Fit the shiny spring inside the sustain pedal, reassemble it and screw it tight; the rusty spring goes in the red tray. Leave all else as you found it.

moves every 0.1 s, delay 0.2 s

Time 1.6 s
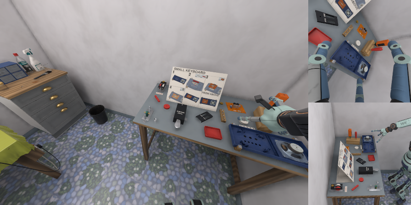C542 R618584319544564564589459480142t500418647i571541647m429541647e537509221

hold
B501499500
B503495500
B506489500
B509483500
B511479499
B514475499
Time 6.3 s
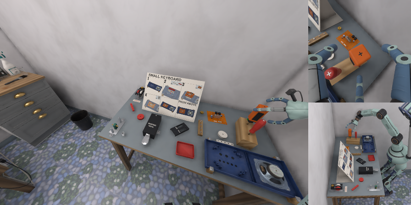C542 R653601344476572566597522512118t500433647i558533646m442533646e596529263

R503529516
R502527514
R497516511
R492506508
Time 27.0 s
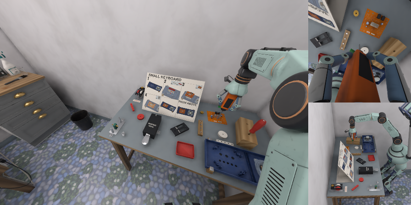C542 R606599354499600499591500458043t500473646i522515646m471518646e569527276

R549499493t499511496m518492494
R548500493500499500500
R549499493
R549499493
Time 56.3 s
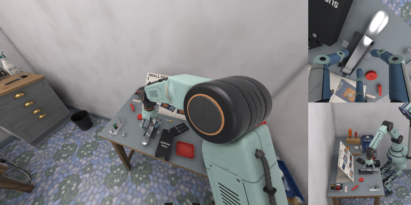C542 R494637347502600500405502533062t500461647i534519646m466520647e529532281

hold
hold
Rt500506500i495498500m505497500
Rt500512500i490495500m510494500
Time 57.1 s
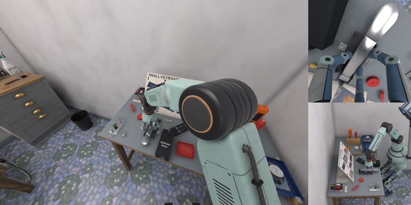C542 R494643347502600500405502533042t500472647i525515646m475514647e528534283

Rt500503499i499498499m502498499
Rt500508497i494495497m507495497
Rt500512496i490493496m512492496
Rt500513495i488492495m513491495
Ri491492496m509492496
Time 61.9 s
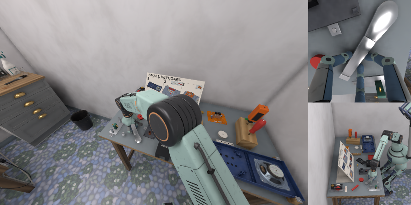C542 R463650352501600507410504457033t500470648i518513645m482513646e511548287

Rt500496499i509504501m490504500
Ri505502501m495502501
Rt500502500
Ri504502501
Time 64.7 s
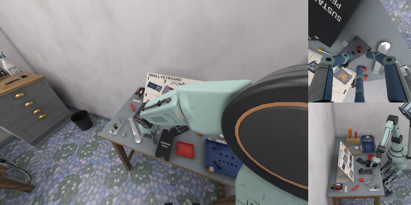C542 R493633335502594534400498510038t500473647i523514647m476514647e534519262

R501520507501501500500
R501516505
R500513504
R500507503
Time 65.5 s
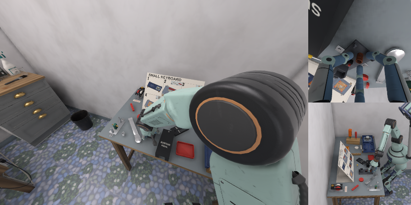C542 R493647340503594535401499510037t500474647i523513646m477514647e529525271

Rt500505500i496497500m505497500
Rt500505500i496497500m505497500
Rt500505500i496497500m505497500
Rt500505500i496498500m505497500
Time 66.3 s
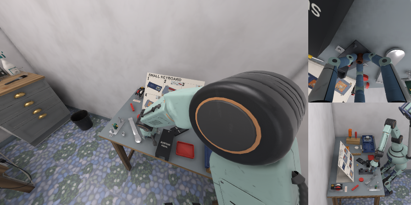C542 R493647340503594535401499510016t500484647i515509647m487508647e529525271

Rt500507497i493496496m507496495
Rt500508497i492495496m507496495
Rt500506498i494496497m505496497
hold
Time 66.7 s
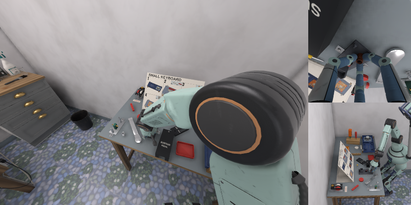C542 R493647340503594535401499510014t500485647i515508646m489507647e529525271

hold
hold
R500495500
R500488500
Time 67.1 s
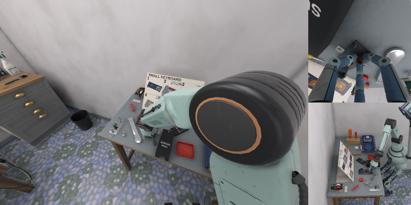C542 R493647340503594535401499510014t500485647i515508646m489507647e529525271

R500478500
R501471500
R509475495502500502500
R520482490505501504500
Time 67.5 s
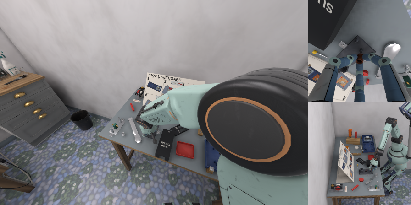C542 R493640340503594535401499510014t500485647i515508646m489507647e531523269

R534489484508503507500
R543493479509504509500
R547496476507504508500
R547497476504503506500
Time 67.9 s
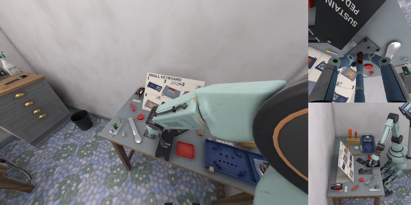C542 R504632335496590543401490513014t500485647i514508646m489507647e540516258

R540497480499503503500
R533497484495503500500
R529498487492502499500t500507497i493495497m506496497
R532498486489503499500
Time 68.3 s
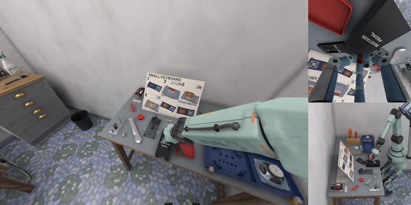C542 R522631325491588546403481517014t500485647i514508646m489507647e550510244

R536497484485503499500i492494496m507496496
R538496482483503500500t500507497m507495496
R542496481484503501500
R538496482487503502500
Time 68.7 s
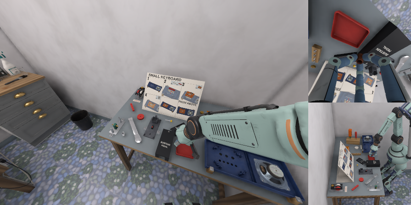C542 R537630318493595530404486524013t500485647i514508647m489507646e552509238

R521497490493502501500
R506499497
hold
hold
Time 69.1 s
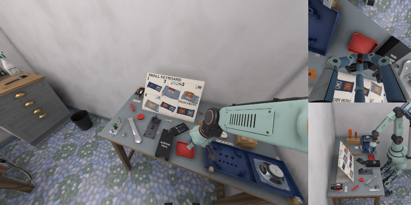C542 R549628311491598516405487530013t500485647i514508647m489507646e551509236

hold
R494515503
R489529506499500499500
R490535506
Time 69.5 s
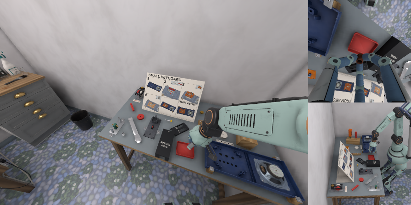C542 R549629312492598516405487530013t500485647i514508647m489507646e552509236

R493533504
R496526501
R499517501
R500509500
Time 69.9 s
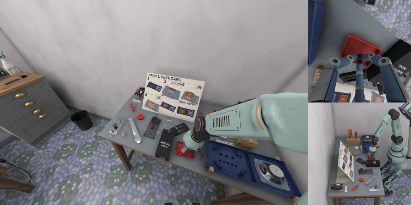C542 R545644313493599514405489530013t500485647i514508647m489507646e551512250

hold
hold
Ri491494495m506495497
hold
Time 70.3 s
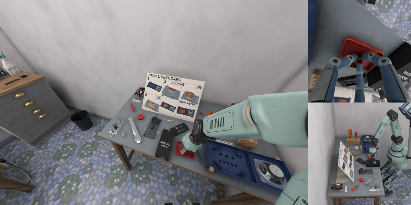C542 R545647314493599515405489530013t500485647i514508647m489507646e551514255

hold
Rt500504498i496497498m503498498
Rt500501500i501500500m501500500
Rt500498500i502501500m498501500
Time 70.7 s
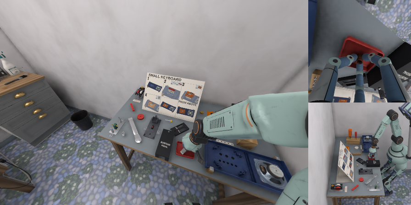C542 R545647314493599515405489530013t500485647i514508646m489506647e551514255

Rt500496500i504502500m497502500
Rt500491500i508504500m490505500
Rt500492500i506504500m491505500
Ri503502500
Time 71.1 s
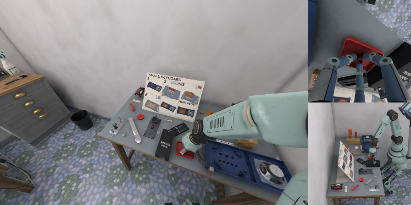C542 R545647314493599515405489530019t500482647i517509646m487508647e551514255

Rm497501500
hold
hold
R500485500t500501500
R499471501t500498500i502501500m498502500
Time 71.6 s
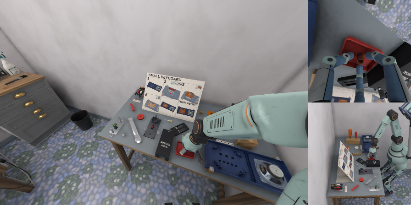C542 R545647314493599515405489530033t500475647i522512647m479512647e551514255

R490467501501499501500
R479470504501498501500
R463472508501497502500i501501500
R448473511502497502500m499500500
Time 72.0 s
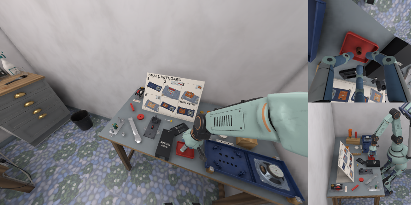C542 R543637314492598516405488529036t500474647i523513647m478513647e551511246

R444480512502497502500
R445488512502496503500
R447494511502496503500
R449497510502497503500
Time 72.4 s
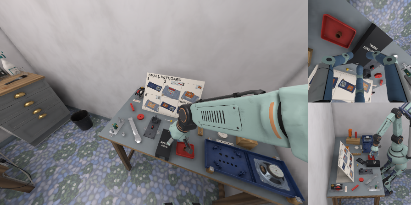C542 R524626318490598518404486525038t500473647i523514647m477514647e551510243

R449499511503497503500
R447501511503496503500
R448501511502496503500
R449502511502497502500
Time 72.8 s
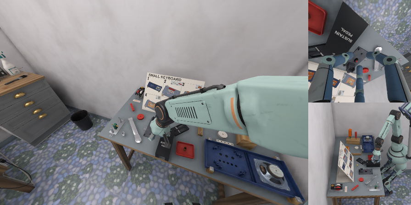C542 R501624323486597521404482519038t500473647i524514647m476514647e546512250

R446503511502497502500
R442505512503496503500
R443510512503496503500
R446516511503496503500
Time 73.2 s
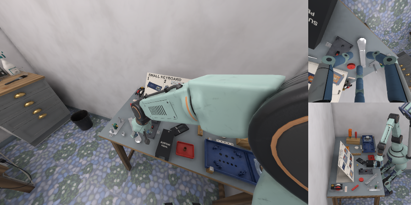C542 R477624329483596523403479514038t500473647i524514647m476514647e536517259

R462522508502497503500
R480525505501498502500
R492517502
hold
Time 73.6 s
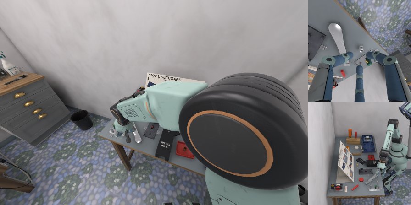C542 R456631333479594525403476508038t500473647i524514647m476514647e523525268

hold
hold
hold
hold
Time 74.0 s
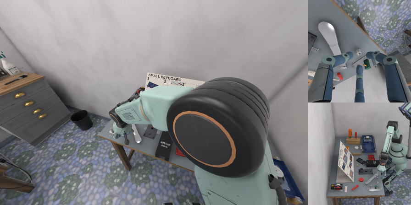C542 R453635334478594525403475507038t500473647i524514647m476514647e520527270

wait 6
R496512507501500500500i499500500m501500500
R493523513
R493525512
R494519508
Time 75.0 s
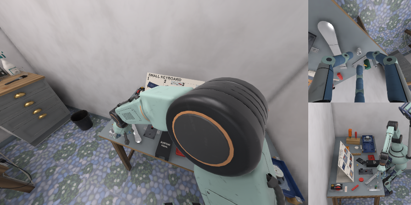C542 R453637335477594526403475507038t500473647i523514647m476514647e519528271

R496516506
R497513504
R498508502
hold
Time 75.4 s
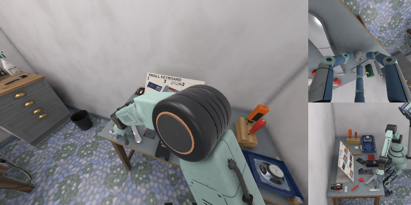C542 R450646339478594526403475507037t500473647i523514647m477514647e515534276

R500501500
Rt500505500i496497500m504497500
hold
Rt500505500i496497500m505497500
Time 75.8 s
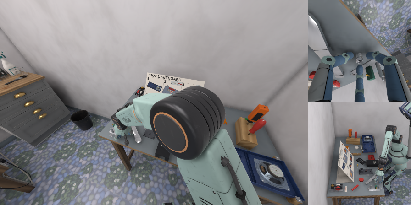C542 R450648340478594526403475507037t500474647i523514647m477513647e514535277

Rt500505500i496497500m505497500
Rt500505500i496497500m505497500
Rt500505500i496497500m505497500
Rt500505500i495498500m505497500
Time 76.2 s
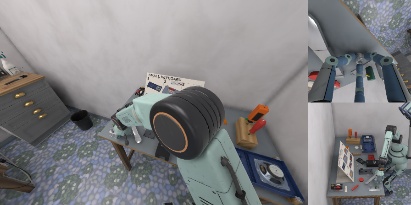C542 R450648340477594526403475507024t500481647i518510647m483510647e514535277

Rt500505500i495498500m505497500
Rt500500499i499500500m505497500
Rt500503499i496497498m504498498
Rt500506497i492494495m508496495
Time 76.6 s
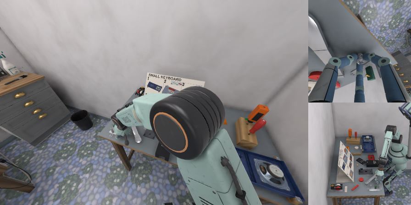C542 R450648340477594526403475507015t500485647i515509648m487507648e514535277

Rt500507497i491494495
Rt500505497i493495496m505498497
hold
Rt500505498
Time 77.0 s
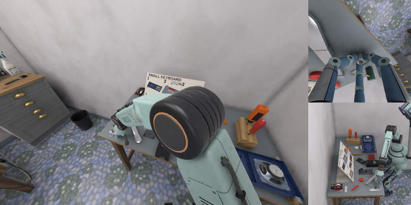C542 R450648340477594526403475507013t500485647i514508647m489506646e514535277

hold
hold
R500486500
R502472500i493495496
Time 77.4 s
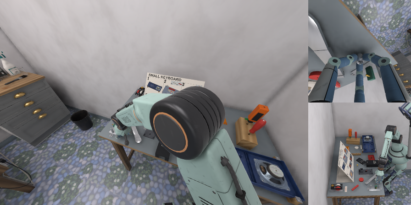C542 R450648340477594526403475507014t500485647i514508647m489506646e514535277

R512472500499500499500t500506497
R525480501498499498500m506497497
R540487502496498496500i492494496
R553491502495498495500
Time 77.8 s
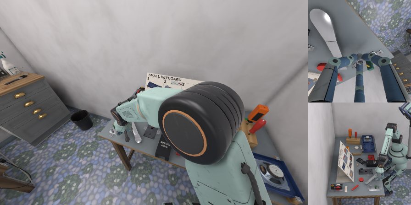C542 R453639340478594525403476507013t500485646i514508647m489506646e517531274

R558493502494498494500
R556494502494498494500t500507497i491493495m507497497
R552498502495498494500
R546505502496498494500
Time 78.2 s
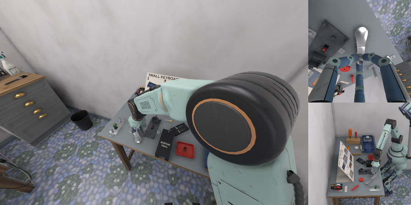C542 R476634340484597517402483505013t500485646i514508647m489506646e528525272

R529515501497498496500
R514521501
R504516501
R501506500
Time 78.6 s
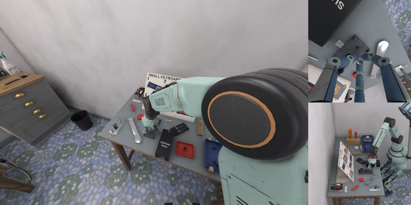C542 R493638340489599512401489503013t500486646i515508647m489506646e534524272

hold
hold
hold
hold
R500507500500501503500
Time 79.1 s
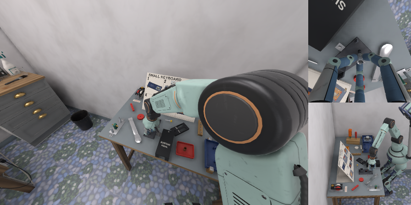C542 R493641340490599512401490503013t500486646i515508647m489506646e533525274

R501514501500501505500
R501514501500500504500
R500511500
R500506499
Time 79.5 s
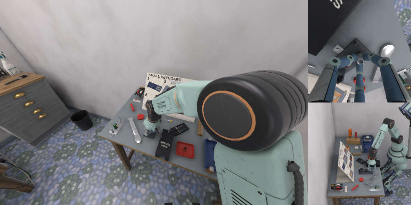C542 R493645341486598512401485504013t500486646i515508647m489506646e534526275

hold
Rt501507497m505497497
hold
hold
Rt500503499i495497498m503499499
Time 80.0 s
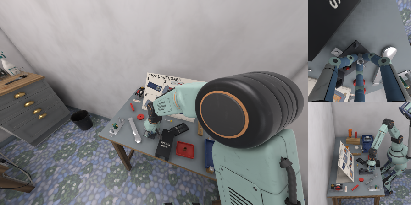C542 R493647340485598512401484503013t500486646i515508647m489506646e533527276

Rt500501500i500500501m500500501
Rt500498500i502501500m498501500
Rt500496500i504502500m497502500
Rt500489499i509505499m490506499
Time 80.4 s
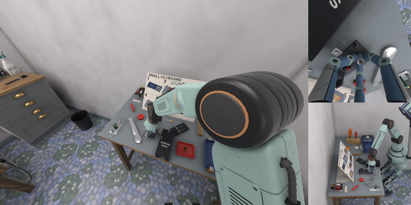C542 R493647340485598512401484503014t500485647i515508647m488507646e533527276

Rt500490500m490506500
Rt500494500i504503500
hold
Ri499500500
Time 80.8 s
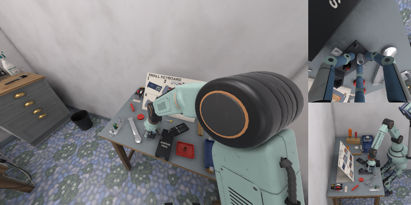C542 R493647340485598512401484503031t500476646i522512647m481511646e533527276

hold
hold
R500486500
R498473501500499500500t500494500i505503500m495503500
R488474504499494498500t500487500i511506500m489507500
